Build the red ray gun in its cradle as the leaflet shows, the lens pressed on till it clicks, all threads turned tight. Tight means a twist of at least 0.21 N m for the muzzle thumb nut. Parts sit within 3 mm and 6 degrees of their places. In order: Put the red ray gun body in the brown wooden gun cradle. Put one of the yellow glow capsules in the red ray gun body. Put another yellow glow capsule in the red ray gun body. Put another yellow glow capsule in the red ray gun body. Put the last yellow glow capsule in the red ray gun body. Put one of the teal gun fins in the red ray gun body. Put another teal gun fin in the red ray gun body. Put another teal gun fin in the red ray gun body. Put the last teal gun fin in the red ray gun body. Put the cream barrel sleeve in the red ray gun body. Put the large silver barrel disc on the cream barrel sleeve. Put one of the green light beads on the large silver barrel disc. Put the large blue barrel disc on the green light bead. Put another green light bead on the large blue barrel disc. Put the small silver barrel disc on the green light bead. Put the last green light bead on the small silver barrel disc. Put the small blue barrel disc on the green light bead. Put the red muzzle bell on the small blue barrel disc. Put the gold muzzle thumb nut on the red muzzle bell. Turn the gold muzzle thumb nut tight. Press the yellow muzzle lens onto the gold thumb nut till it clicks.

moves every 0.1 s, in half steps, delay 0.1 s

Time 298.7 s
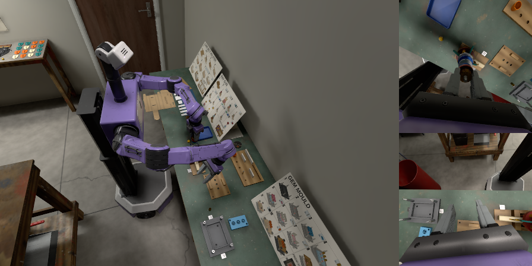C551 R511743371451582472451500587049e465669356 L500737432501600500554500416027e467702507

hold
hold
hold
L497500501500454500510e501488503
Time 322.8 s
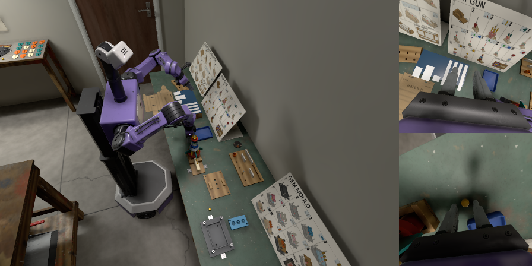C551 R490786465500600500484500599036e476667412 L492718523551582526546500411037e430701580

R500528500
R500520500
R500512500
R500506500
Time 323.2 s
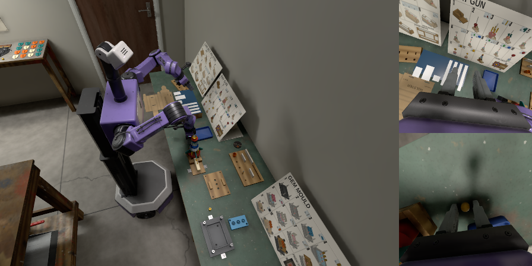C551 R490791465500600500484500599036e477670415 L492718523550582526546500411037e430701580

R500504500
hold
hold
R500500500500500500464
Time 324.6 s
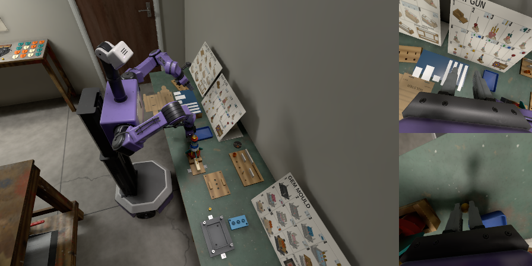C551 R491783464500600500484500599019e475666411 L492718523550582526546500411037e430701580

R509388470e467446427
R510388468e464452428
R509386470e462458431
R509386470e460462434
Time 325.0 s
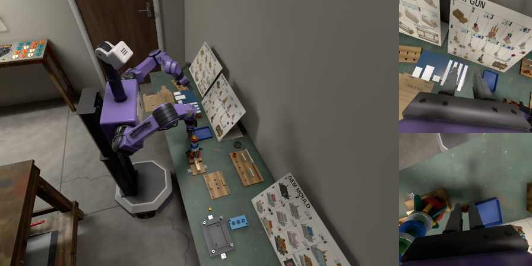C551 R493759457500600501484499599019e468654395 L492718523551582526546500411037e430701580

R509386470e458468438
R510386468e457472442
R511390466e458476448
R514402458e463482448
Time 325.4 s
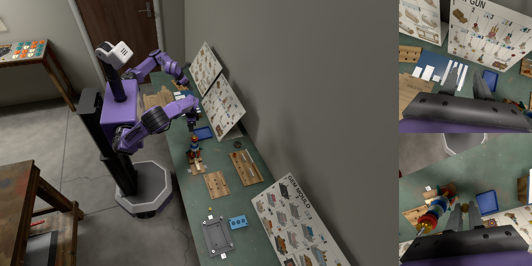C551 R494738452500600501484499599019e459648383 L492718523551582526546500411037e430701580

R516422448e468490447
R519454436e476500445
R524482429e484508446
R522500435e491512453
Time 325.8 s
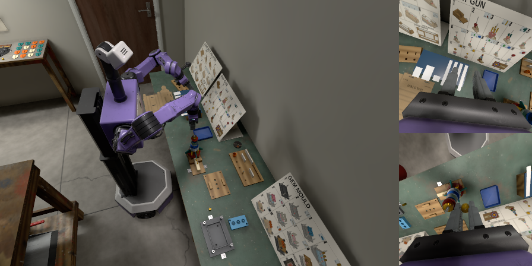C551 R497728443500600501484499599019e455647375 L492718523551582526546500411037e430701580

R517504446e494512462
R510504463e495508475
R507502476e497506483
R503502488
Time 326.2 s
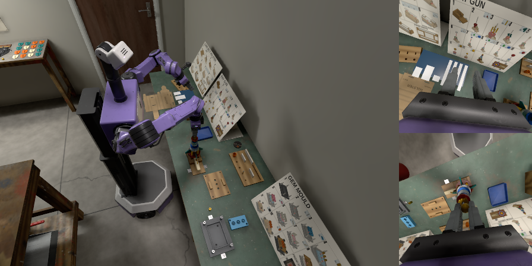C551 R500729433500600500484500599019e454650368 L492718523550582526546500411037e430701580

hold
hold
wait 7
R500502500
R500504500
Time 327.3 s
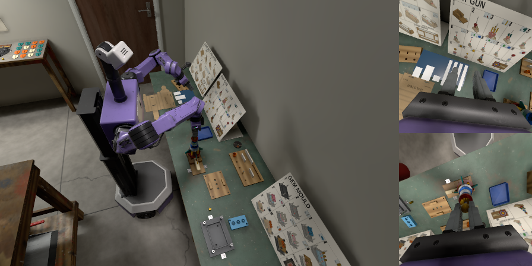C551 R500729432500600500484500599019e453650367 L492718523550582526546500411037e430701580

R500508500
R500510500
R500512500
R500510500
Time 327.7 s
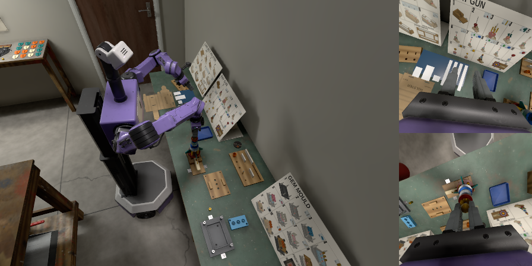C551 R500730432500600500484500599019e454650367 L492718523550582526546500411037e430701580

R500508500
hold
hold
hold
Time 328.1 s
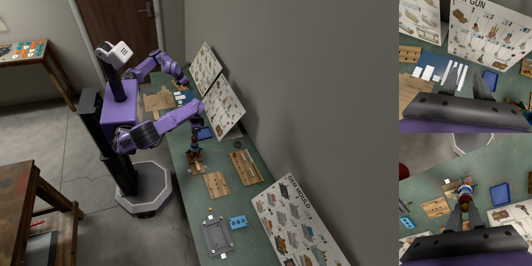C551 R500732432500600500484500599019e454650367 L492718523550582526546500411037e430701580

hold
R500500500
R500502500
R500506500
R500508500
R500510500
R500510500
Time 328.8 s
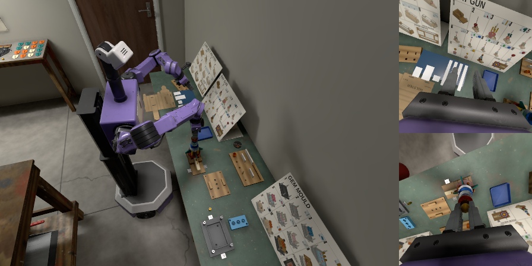C551 R500732432500600500484500599019e455651367 L492718523550582526546500411037e430701580

R500514500
R500518500
R500518500
R501500498
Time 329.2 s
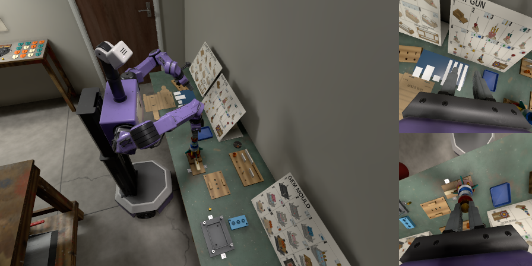C551 R500733432500600500484500599019e455651367 L492718523551582526546500411037e430701580

hold
hold
R500500500
hold
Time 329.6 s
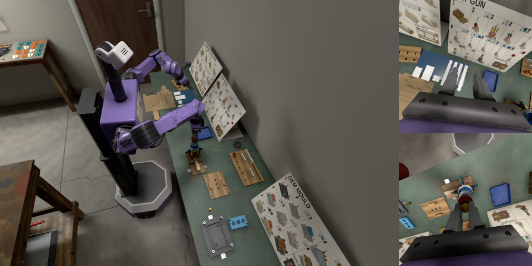C551 R501733432500600500483500599019e455650367 L492718523550582526546500411037e430701580

hold
hold
R500500500
R498498499
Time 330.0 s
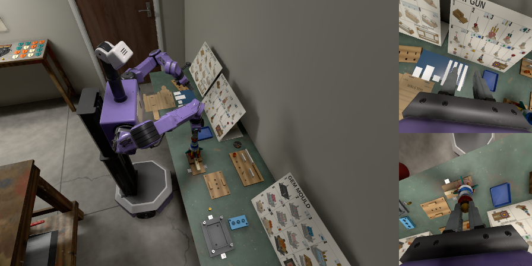C551 R500733432500600500484500599019e455650367 L492718523551582526546500411037e430701580

hold
hold
R500498500
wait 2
R500498500500500500510
hold
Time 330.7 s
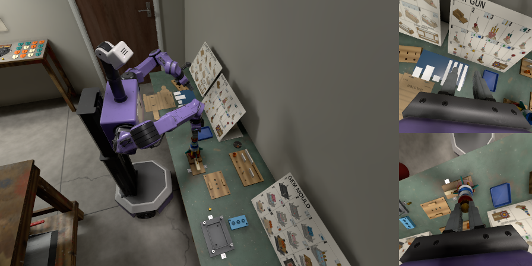C551 R500733432500600500484500599019e455650367 L492718523550582526546500411037e430701580

hold
hold
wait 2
R498488499
R499474497
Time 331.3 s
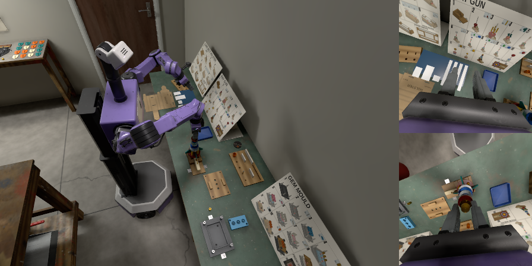C551 R500732432500600500484500599029e454650367 L492718523550582526546500411037e430701580

R501456484499500504500
R505446465498500511500
R511448433497500519500e490510469
R516458405495500528500e497518464
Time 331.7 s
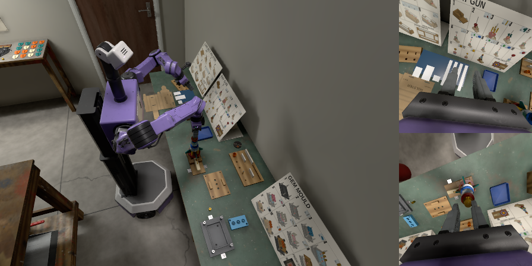C551 R501726429497600500484500599029e452649366 L492718523551582526546500411037e430701580

R520474385494500534500e504522466
R521484379493500536500e507520476
R520492378493500536500e511520483
R520496378491500535540e516518491
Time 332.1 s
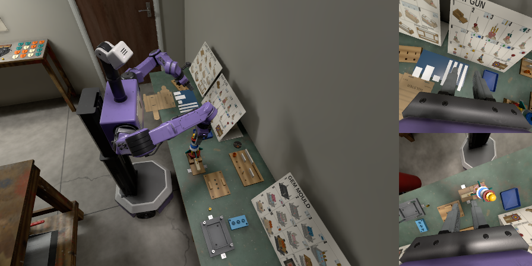C551 R504719410478598497484499599029e452653359 L492718523551582526546500411037e430701580

R521498376491500535540e520516499
R521498376491500535540e526514508
R521498379494500534540e530512516
R520498388493498532540e534512521
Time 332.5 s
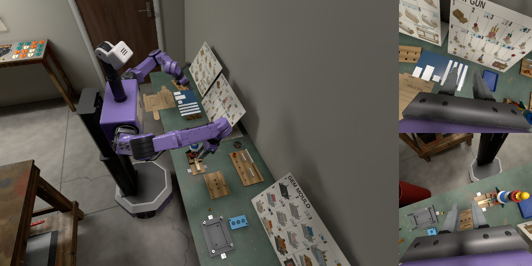C551 R507719388457590494484500599029e455656358 L492718523551582526546500411037e430701580

R513498424495498521540
R506498466496498509526
hold
R497500501497500501500
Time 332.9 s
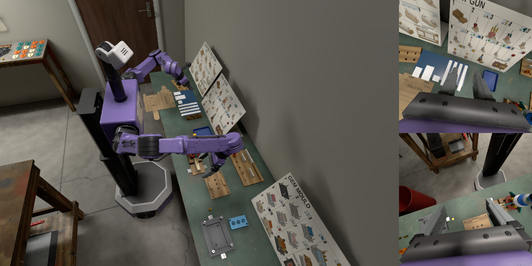C551 R510718373445583491484499599094e459658361 L492718523550582526546500411037e430701580

hold
hold
R501500498
hold
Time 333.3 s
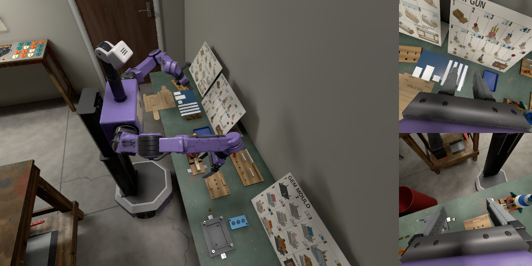C551 R510718373445583491484500599094e459658361 L492718523550582526546500411037e430701580

hold
hold
hold
hold
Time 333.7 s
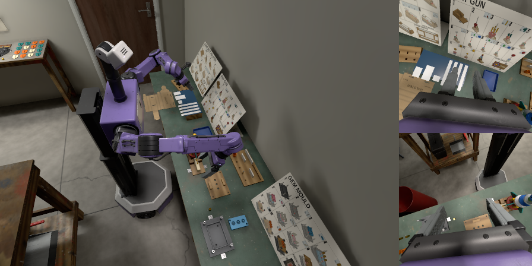C551 R510718373445583491484500599094e459658361 L492718523551582526546500411037e430701580

hold
hold
hold
hold
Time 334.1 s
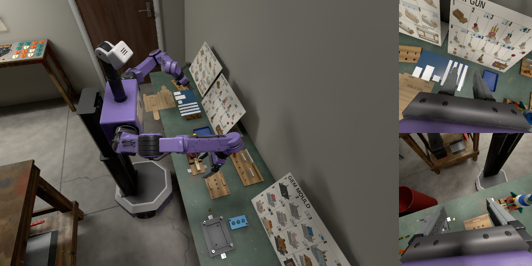C551 R510718373445583491484500599094e459658361 L492718523550582526546500411037e430701580

done
